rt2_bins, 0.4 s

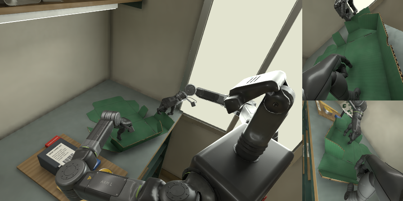R 510 -217 905, 10 16 -98, 33 92 18, 25, tips 17 20 105, 16 77 107, 6 44 74, -10 40 66, -22 39 60. L 522 52 864, 2 -1 -100, -41 91 -2, 40, tips 13 -10 120, 15 -88 123, 6 -44 75, -10 -40 66, -21 -39 60. Base. Camera -60 447 1621, 59 -56 -58, -60 -79 14

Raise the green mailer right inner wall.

0 128 124 134 125 127 128 184 128 126 129 128 128 128 128 128 128 128 128 128 128 128 128 128 129 128 128 128 128 132 128 129 128 128 128 128 128 128 128 128 128 128 128 128 128 128 128 128
